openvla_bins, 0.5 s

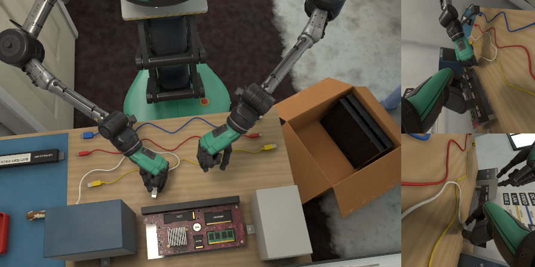R -129 156 994, -4 90 43, 99 8 -8, 4, tips 14 32 124, 16 58 126, 7 45 63, -10 43 56, -22 42 51. L 36 88 924, 3 85 52, 99 -10 10, 17, tips 15 -25 124, 15 -69 125, 7 -43 74, -10 -40 66, -21 -39 59. Base. Camera 1004, 0 -38 -93

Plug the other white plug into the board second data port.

128 124 129 129 113 89 0 128 127 128 128 129 128 128 128 128 128 128 128 128 128 128 128 128 128 128 128 128 43 128 128 128 128 128 128 128 128 128 128 128 128 128 128 128 128 128 128
